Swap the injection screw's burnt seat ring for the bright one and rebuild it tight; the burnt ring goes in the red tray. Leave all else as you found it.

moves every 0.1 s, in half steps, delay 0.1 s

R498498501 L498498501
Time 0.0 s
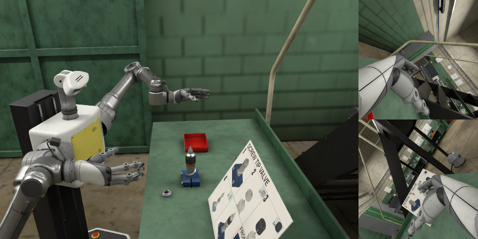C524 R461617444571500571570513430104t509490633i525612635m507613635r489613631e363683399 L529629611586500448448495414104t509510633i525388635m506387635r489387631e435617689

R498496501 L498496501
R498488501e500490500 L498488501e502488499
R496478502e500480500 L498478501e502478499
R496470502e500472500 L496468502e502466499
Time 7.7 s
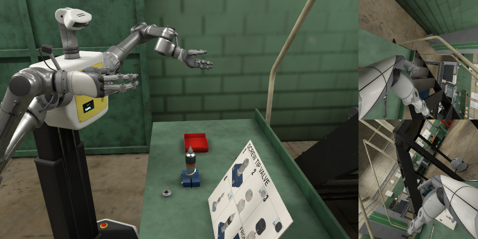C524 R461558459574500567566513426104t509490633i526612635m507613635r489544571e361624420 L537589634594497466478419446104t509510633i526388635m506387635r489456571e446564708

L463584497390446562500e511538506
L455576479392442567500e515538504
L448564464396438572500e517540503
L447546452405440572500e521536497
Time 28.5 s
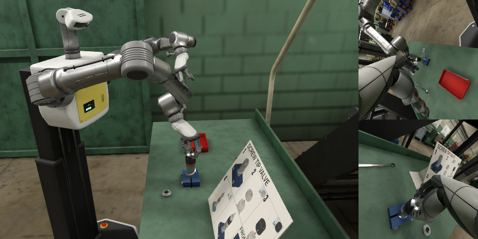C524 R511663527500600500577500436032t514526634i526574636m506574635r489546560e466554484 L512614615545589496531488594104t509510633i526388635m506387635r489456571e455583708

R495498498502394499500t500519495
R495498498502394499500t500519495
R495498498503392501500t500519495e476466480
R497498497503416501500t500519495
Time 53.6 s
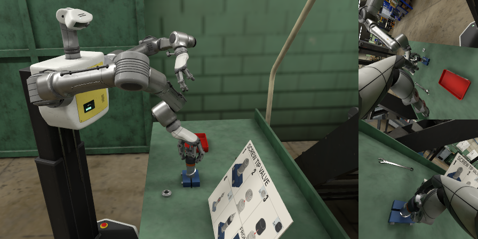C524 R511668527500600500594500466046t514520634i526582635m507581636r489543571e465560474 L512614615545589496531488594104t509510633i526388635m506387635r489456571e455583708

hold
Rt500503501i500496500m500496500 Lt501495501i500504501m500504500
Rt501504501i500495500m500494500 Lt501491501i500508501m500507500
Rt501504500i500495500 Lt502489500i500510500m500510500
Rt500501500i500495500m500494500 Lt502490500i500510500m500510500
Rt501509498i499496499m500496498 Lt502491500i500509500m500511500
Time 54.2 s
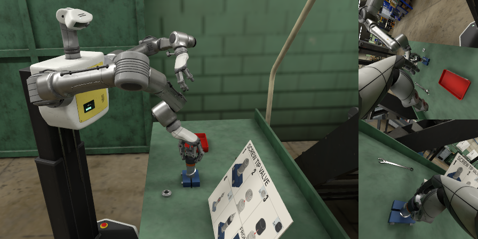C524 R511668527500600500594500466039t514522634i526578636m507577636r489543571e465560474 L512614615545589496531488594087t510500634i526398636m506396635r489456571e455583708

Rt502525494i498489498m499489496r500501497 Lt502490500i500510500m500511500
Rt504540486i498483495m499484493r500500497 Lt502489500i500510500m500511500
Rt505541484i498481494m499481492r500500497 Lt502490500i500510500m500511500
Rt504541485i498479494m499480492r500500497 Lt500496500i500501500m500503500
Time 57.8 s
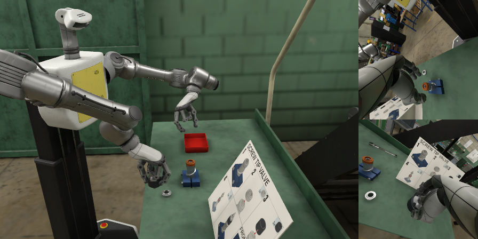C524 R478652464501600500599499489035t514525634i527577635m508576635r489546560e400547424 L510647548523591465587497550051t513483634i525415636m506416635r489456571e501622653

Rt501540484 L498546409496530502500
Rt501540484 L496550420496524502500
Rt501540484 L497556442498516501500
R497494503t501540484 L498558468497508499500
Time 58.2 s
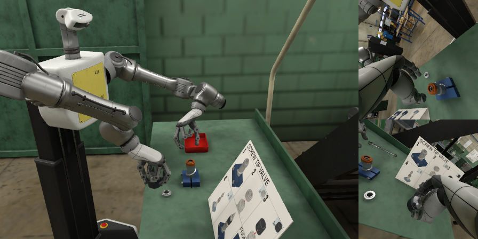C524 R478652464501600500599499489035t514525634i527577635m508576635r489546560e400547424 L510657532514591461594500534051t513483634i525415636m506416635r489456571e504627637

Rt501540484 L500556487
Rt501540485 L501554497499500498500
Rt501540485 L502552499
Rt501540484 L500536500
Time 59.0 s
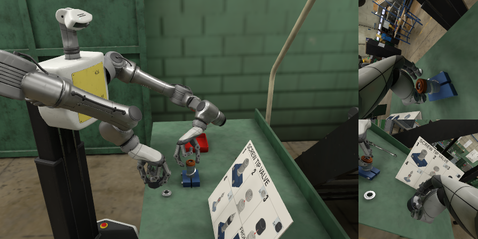C524 R478652464501600500599499489035t514525634i527577635m508576635r489546560e400547424 L510674527513591460595500531051t513483634i525415636m506416635r489456571e501635631

Rt501540485i496478493
Rt501540484
Rt502540484 L499498503
Rt502540485
R499496507t502540485 L500496504
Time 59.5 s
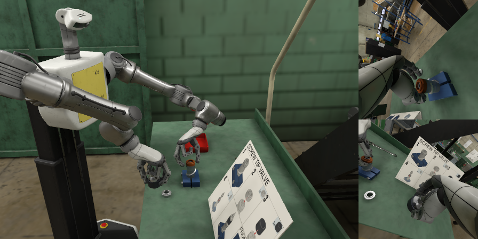C524 R478652464501600500599499489035t514525634i526577635m508576635r489546560e400547424 L510673527514591460595500531051t513483634i525415636m506416635r489456571e501635631

Rt502540485
Rt502540485 L499498503
Rt502540485
Rt502540485
Rt502540485 Lt500498500i500502500m500501500
Rt502540485 L499498503t501494500i500505500m500505500
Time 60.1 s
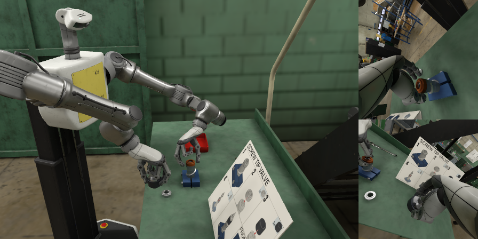C524 R478652465501600500599499489035t514525634i526577635m508576635r489546560e400547424 L510673527514591460595500531051t513483634i525415636m506416635r489456571e501634631

Rt502540485 L500498504i500505500
Rt502540485 L500500504t501495500i500506500m500505500
Rt502540485 L500500504t501496500i500506500m500505500
Rt501540485 Lt501496500i500506500m500505500
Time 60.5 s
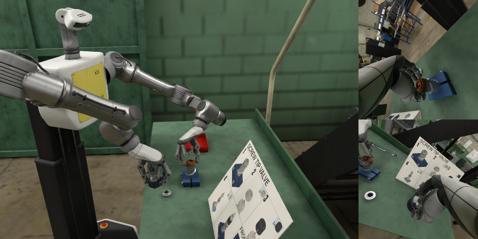C524 R478652465501600500599499489035t514525634i526577635m508576635r489546560e400547424 L511674528514591460595500531039t514477634i525422636m506421635r489456571e501635631

Rt501540485 Lt500501500i500506500m500505500
Rt501540485 Li500501500m500505500
Rt501540485 Lt500496499i500503499m500501499
Rt501540485 Lt501485497i499505498m500502498r500500498
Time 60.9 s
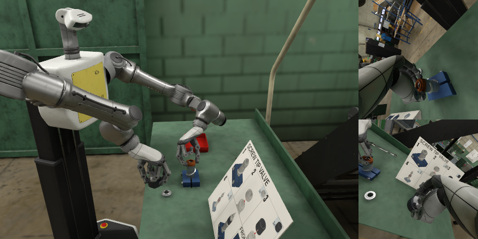C524 R478652465501600500599499489035t514525634i526577635m508576635r489546560e400547424 L511674528514591460595500531036t514478634i526426636m506427635r489456571e501635631

Rt501540485 Lt502479496i499509498m500505498r500500497
Rt501540485 Lt501484497i499507499r500500497
Rt501540485 L499494503t501486497i499508498r500500497
Rt501540485 L497476503t501486497i499509498m500506498r500500497
Rt501540485 L498454505498498501500t501485497r500500497
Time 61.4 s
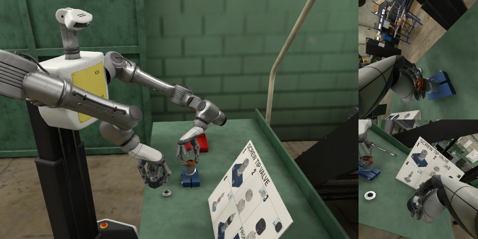C524 R478652465501600500599499489035t514525634i526577635m508576635r489546560e400547424 L511673528514591460595500531033t514475634i526426636m506426635r489456568e501634631

Rt501540485 L501456530498492501500t501485497r500500497
Rt501540485 L503472560498484501500t501483496i498509498m500507498r500499497e491498561
Rt501540485 L507492587498476501500t501481495i498510497m500508497r500499497e476506588
Rt501540485 L507504598497472499500t502480495i498511497r500499497e466506599
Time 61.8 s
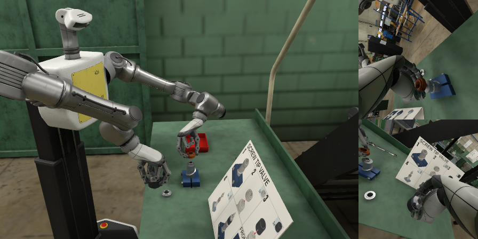C524 R478652464501600500599499489035t514525634i526577635m508576635r489546560e400547424 L512666534516590460593500537032t514475634i526426636m506426635r489456564e501632639

Rt501540485 L507510602499472498500t501480495r500499498e459504602
Rt501540485 L507514602499472498500t501480495e454500600
Rt501540485 L508514600497472499500t501480495r500498499
Rt501540485 L508514600497472499500t501480495
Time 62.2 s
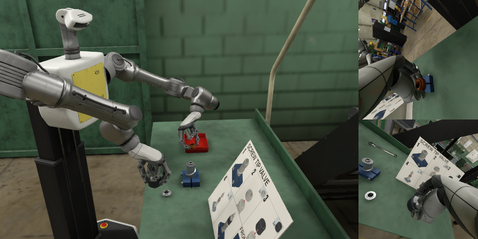C524 R478652465501600500599499489035t514525634i526577635m508576635r489546560e400547424 L514668555525590464583499556032t514474634i526426635m506426635r489455561e492632662

Rt501540485 L508514600500474500500t501480495
Rt501540485 L508514600500474500500t501480495
Rt501540485 L508512600499472498500t501480495
Rt501539485 L508512600499470498500t501480495
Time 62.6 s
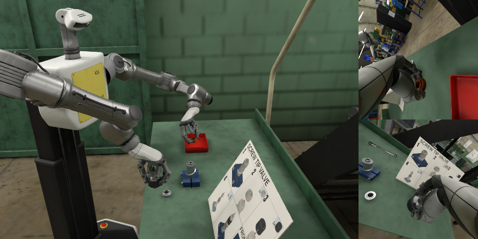C524 R478652465501600500599499489035t514525634i526577635m508576635r489546560e400547424 L516671577533589469569500572032t514474634i526426635m506426635r489453560e479629682

Rt501539485 L507514598499472498500t501480495
Rt501540485 L508514593497474499500t501480495
Rt501540485 L505510579499478498500t501480495
Rt501540485 L503508560501482497500t501480495
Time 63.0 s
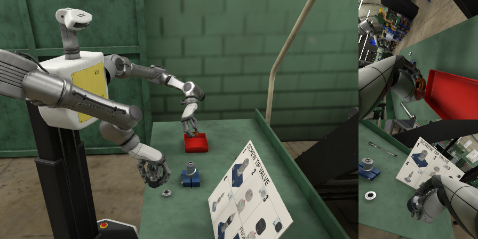C524 R478652465501600500599499489035t514525634i526577635m508576635r489546560e400547424 L519674599539589475553501585032t514474634i526426635m506426635r489453560e464623698

Rt501539485 L502504532t501480495
Rt501539485 L501500511500496500500t501480495
Rt501539485 Lt501480495
Rt501540485 Lt501480495
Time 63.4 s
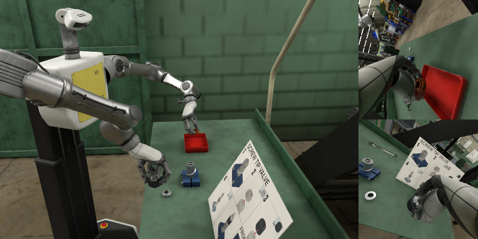C524 R478652465501600500599499489035t514525634i526577635m508576635r489546560e400547424 L520676607542588478545500589032t514474634i526426635m506426635r489453560e458620702

Rt501540485 Lt501480495
Rt501539485 Lt501480495
Rt501539485 L496496500t501480495
Rt501539485 L495498498t501480495
Rt501539485 Lt501480495
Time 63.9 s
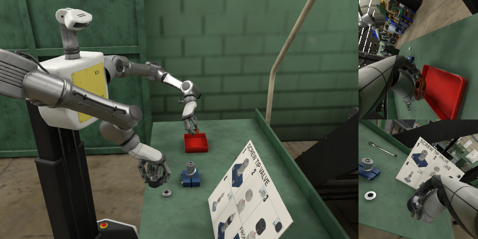C524 R478652465501600500599499489035t514525634i526577635m508576635r489546560e400547424 L520675607542588479545500589032t514474634i526426635m506426635r489453560e458619702

Rt501539485 Lt501480495
Rt501539485 Lt501480495
Rt501539485 Lt501480495
Rt501539485 L497506499502500504500t501480495
Rt501539485 L501526497508500512500t501480495
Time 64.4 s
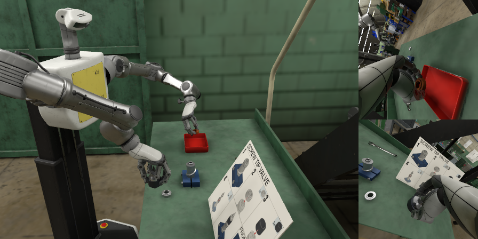C524 R478652465501600500599499489035t514525634i526577635m508576635r489546560e400547424 L519676607541588479545500589032t514474634i526426635m506426635r489453560e458620702

Rt501539485 L503544497511500519500t501480495
Rt501539485 L505554496513502523500t501480495
Rt501539485 L505554496512502521500t501480495
Rt501539485 L501546497508500514500t501480495
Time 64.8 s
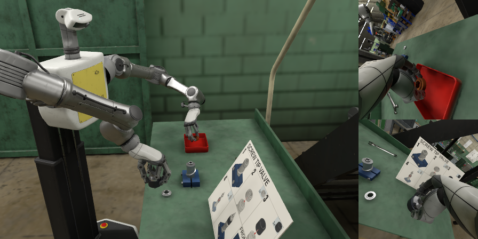C524 R478652465501600500599499489035t514525634i526577635m508576635r489546560e400547424 L520686606528595485546500589032t514474634i526426635m506426635r489453560e464624697

Rt501539485 L497532499503500507500t501480495
Rt501539485 L496514500t501480495
Rt501539485 Lt501480495
Rt501539485 L498500501t501480495
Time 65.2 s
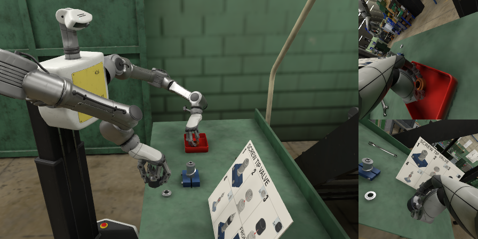C524 R478652465501600500599499489035t514525634i526577635m508576635r489546560e400547424 L520692606523597488546501589032t514474634i526426635m506426635r489453560e467628694

Rt501539485 Lt501480495
Rt501539485 Lt500489498i499506499m500504499
Rt501539485 Lt500499500i500501500m500501500
Rt501539485 Lt500501500i500499500m500499500
Rt501539485
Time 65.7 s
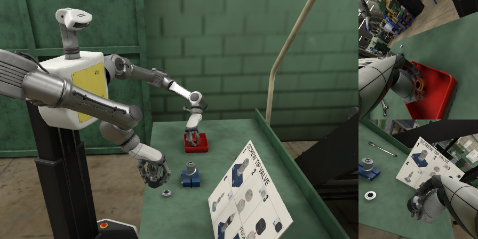C524 R478652465501600500599499489035t514525634i526577635m508576635r489546560e400547424 L520692606523597487546501589034t514476634i526426635m506426635r489453560e467628694

Rt501539485 Li500498500m500499500
Rt501539485 Lt500500499m500499500
Rt501539485 L498486501t499504499i500494500m500495500
Rt501539485 L498458501t499508499i500488500m500492500r500502505
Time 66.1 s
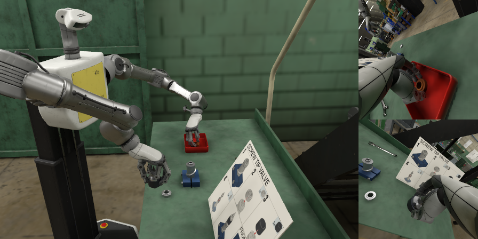C524 R478652465501600500599499489035t514525634i526577635m508576635r489546560e400547424 L520692606523597488546501589036t514477634i526425635m506424635r489453560e467628694

Rt501539485 L495434494t498510500i500487500m500489500r500503507e511474504
Rt501539485 L489424481498498501500m500491500r500503507
Rt501539485 L479436459496498500500i500496500r500501506
Rt501539485 L467464429491498500500t500501500
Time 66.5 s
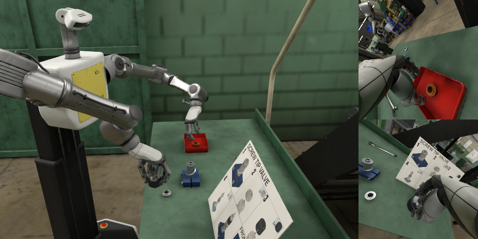C524 R478652465501600500599499489035t514525634i526577635m508576635r489546560e400547424 L519679603523596487545501589059t512487634i526411635m506413635r489456567e468622695

Rt501539485 L459490411489496501500r500500503
Rt501539485 L457498405487496501500
Rt501539485m498480492 L454500404487496500500
Rt501539485 L453500403487496500500
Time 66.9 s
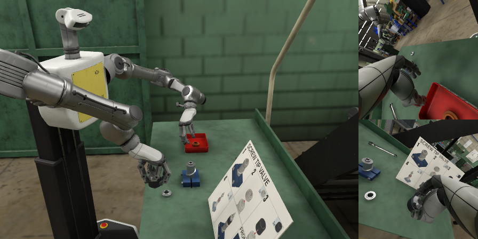C524 R478652465500600500599500489035t514525634i526577635m507575635r489546560e400547424 L510677581524595480542509590060t512487634i526411635m506412635r489456571e473628688

Rt501539485i497478493 L454498404487496500500
Rt501539485 L454498404487498501500
Rt501539485m500481492 L454500404487498501500
Rt501539485 L454500404487496500500
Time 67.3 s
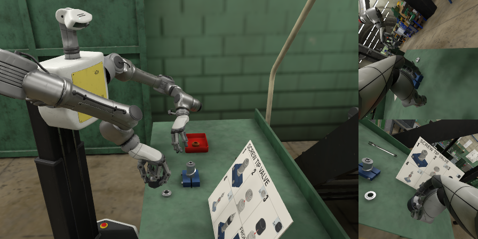C524 R478652465501600500599499489035t514525634i526577635m506575635r489546560e400547424 L502677563524593473540515590060t512488634i526411635m506412635r489456571e477634680

Rt501539485 L455500406487496500500
Rt501539485 L455498406487496500500
Rt501539485 L454500404487496500500
Rt501539485 L455500406487496501500
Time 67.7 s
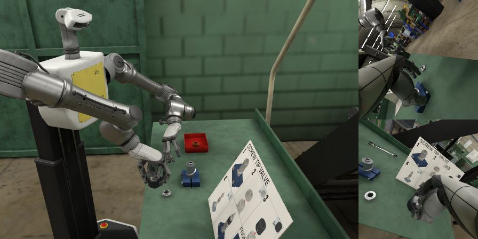C524 R478652465501600500599499489035t514525634i526577635m507575635r489546560e400547424 L493677541525591466537524590060t512488634i526411635m506412635r489456571e481645666

Rt501539485 L455500406489496501500
Rt501539485 L455500406488496499500
Rt501539485 L458500414488498499500
Rt501539485 L466500432489498501500e486534436
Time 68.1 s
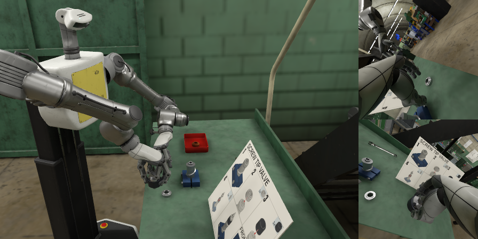C524 R478652465501600500599499489035t514525634i526577635m507575635r489546560e400547424 L483677520526588459535531588060t512487634i526411635m506412635r489456571e480656648

Rt500539485 L477500455e490520458
Rt500539485 L487500482e495510480
Rt500539485 L495498498497500499500e498502496
Rt500539485
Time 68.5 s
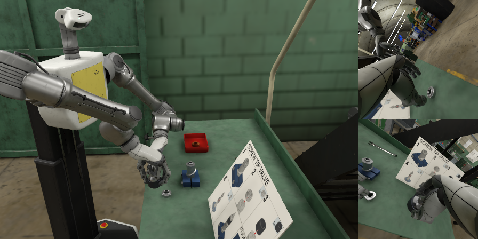C524 R478652464501600500599499489035t514525634i526577635m507575635r489546560e400547424 L480677512526586456534534588060t512487634i526411635m506412635r489456571e478662638

Rt500539485
Rt500539485
Rt500539485 Lt500499500i500501500
Rt500539485 L502504499508500503500t500497500m500501500
Rt500539485 L507512490518498510500t500492500i500504500m500503500r500500499
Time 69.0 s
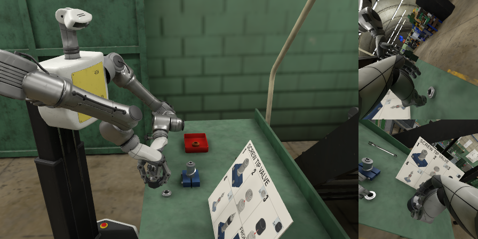C524 R478652464501600500599499489035t514525634i526577635m507575635r489546560e400547424 L480677512526586456534535587060t512487634i526411635m506412635r489456571e477662638

Rt500539485 L511518482525498515500t500498500i500502500m500502500r500500501
Rt500539485 L517522479531500519500i500501500
Rt500539485 L516522477533500520500r500500501
Rt500539485 L516522477533500520500
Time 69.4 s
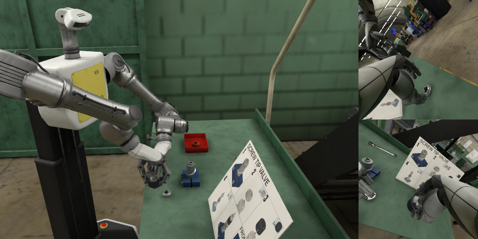C524 R478652464501600500599499489035t514525634i526577635m507575635r489546560e400547424 L483683508515596475530520593054t513484634i526414635m506414635r489456572e485657625

Rt500539485 L516524477533500518500
Rt500539485 L515528480530498517500
Rt500539485 L509534487521498512500
Rt500539485 L503540497509500505500
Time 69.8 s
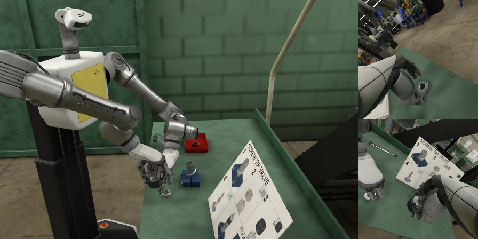C524 R478652464501600500599499489035t514525634i526577635m507575635r489546560e400547424 L485688504502600496528504596055t513485634i526414635m506414635r489456572e488653614

Rt500539485 L499530503
Rt499539485 L497512503
Rt499539485
Rt499539485
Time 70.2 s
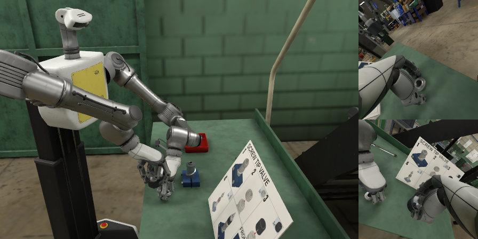C524 R478652465501600500599499489035t514525634i526577635m507575635r489546560e400547424 L486694504500600500528500596055t513485634i526414635m506414635r489456572e487654611

Rt499539485 Lm501499501
Rt499539485
Rt499539485 Lm500500501
Rt499539485 Lt501496500i500504500m500503500
Rt499539485 Lt501495500i500505500m500505500
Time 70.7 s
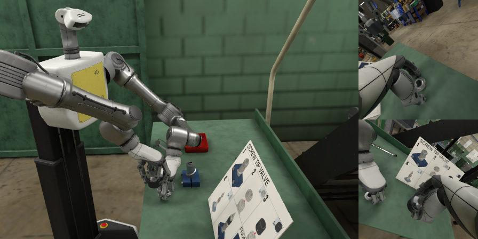C524 R478652465501600500599499489035t514525634i526577635m507575635r489546560e400547424 L486694503500600499528501596055t513485634i526414635m507414635r489456572e487654611

Rt499539485
Rt499539485 Lt501495500i500505500m500505500
Rt499539485 Lm500505500
Rt499539485 Li500505500
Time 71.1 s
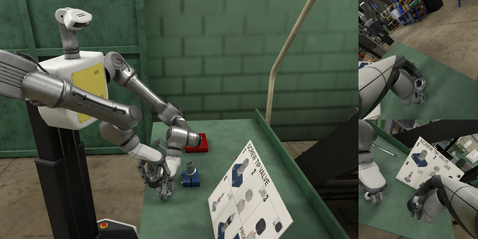C524 R478652465501600500599499489035t514525634i526577635m507575635r489546560e400547424 L486694503500600500528500596046t513482634i526419635m507420635r489456572e487654611

Rt499539485 Lt501496500i500505500m500505500
Rt499539485 Lm500505500
Rt499539485 Lt501496500i500505500m500505500
Rt499539485 Lt501496500i500505500m500505500
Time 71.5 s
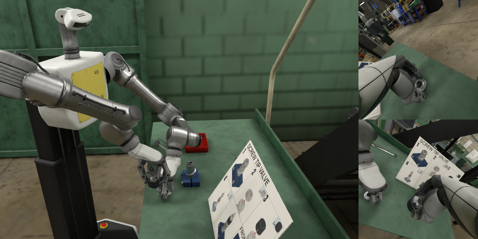C524 R478652464501600500599499489035t514525634i526577635m507575635r489546560e400547424 L486694503500600500528500596039t514479634i526423635m507425635r489456572e487654611

Rt499539485 Li500505500m500501500
Rt499539485 Lt500500501i500505500
Rt498539485 Li500505500m500499500
Rt498539485 L499502503i500503500
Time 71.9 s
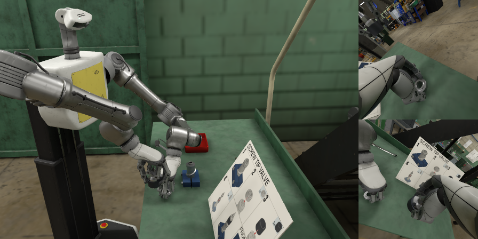C524 R478652465501600500599499489035t514525634i526577635m507575635r489546560e400547424 L486694503500600500528500596035t514479634i526427636m507426636r489456572e487654611

Rt498539485 L500482504t501493499i499503499m500504499r500500499
Rt498539485 L500452504t501484497i499506498m500508498r500500497
Rt498539485 L505428511493500494500t502481496i499507498m500509497
Rt498539485 L512422521484498490500t501486497i499507499m500507498r500500497
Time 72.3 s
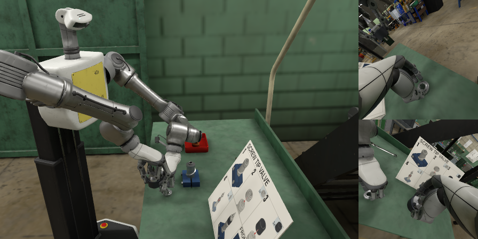C524 R478652464501600500599499489035t514525634i526577635m507575635r489546560e400547424 L486688504501600499528501596021t515469633i525432634m507431634r489456570e489652611

Rt498539485 L520432528477496484500t499507502i500496501m500497502r500500499e515488552
Rt498539485 L522446534473496479500t499507503i501498502m500499503r500500503
Rt498539485 L520464530477498484500t499503502i501501501m500501502r500500503
Rt498539485 L509484516m500505500
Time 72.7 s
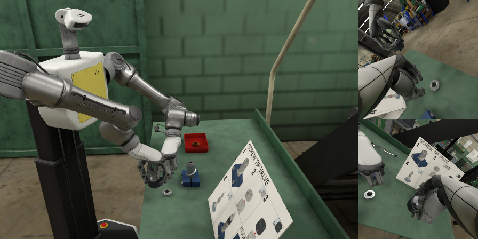C524 R478652465501600500599499489035t514525634i526577635m507575635r489546560e400547424 L491674509514598482527513595020t515469634i526432636m507433636r489456570e492650621

Rt498539485 Lt501495501i500506500m500506500
Rt498539485 L498500501500500500500t501496500i500505500m500505500
Rt498539485 Lt501496500i500505500m500505500
Rt498539485 Lt501494500i500506500m500506500
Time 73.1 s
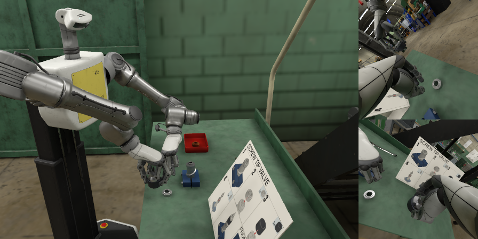C524 R478652464501600500599499489035t514525634i526577635m507575635r489546560e400547424 L492673509515597480527515595008t516463634i526439636m507439636r489456571e491650625

Rt498539485 Lt501496500i500505500m500505500
Rt498539485 Lt501496500
Rt498539485 Lt501495500
Rt498539485 L498500501t500499500i500496500m500496500
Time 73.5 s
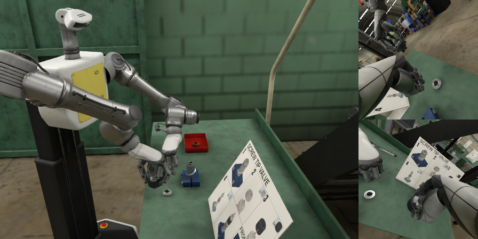C524 R478652465501600500599499489035t514525634i526577635m507575635r489546560e400547424 L492673510515597480527515595000t517457634i526445636m507445636r489456571e491650625

Rt497539485 L495506498504500505500t499505500i500492500m500492500
Rt497539485 L489512494510500507500t499509500i500487501m500489500
Rt497539485m500481493 L488516492512502508500t498511500i500488500m500488500
Rt497539485 L488516492512502508500t498511500i500489500m500489500
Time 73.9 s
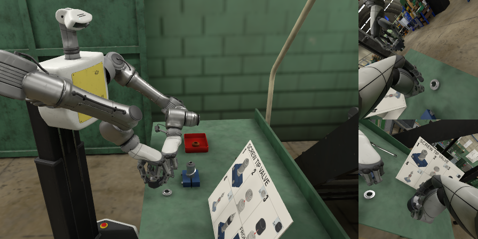C524 R478652464501600500599499489035t514525634i526577635m507575635r489546560e400547424 L490676508511598486527511596015t516465635i526433636m507434635r489456571e492650621

Rt497539485 L488516492510502508500t498511500i500490500m500489500
Rt497539485 L489516494510500508500t498511500i500489500m500489500
Rt497539485 L489516494510500508500t498511500i500489500m500489500
Rt497539485 L489518494510502507500t498510500i500490500m500490500
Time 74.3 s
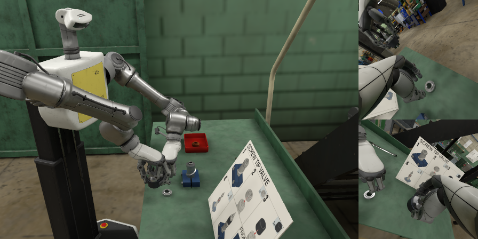C524 R478652464501600500599499489035t514525634i526577635m508575636r489546560e400547424 L488680507504600494527505596042t514478635i526420636m507420635r489456571e492650616

Rt497539485 L490522493509502505500
Rt497539485 L493524494507500506500
Rt497539485 L496522500
Rt497539485 L496522502503500501500
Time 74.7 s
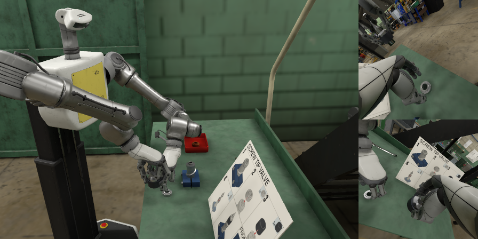C524 R478652464501600500599499489035t514525634i526577635m508575636r489546560e400547424 L486686505500600499528501596055t513484635i526413636m507414636r489456571e491650613

Rt497539485 L497520503
Rt497539485 L497516503
Rt497539485
Rt497539485 L498502501
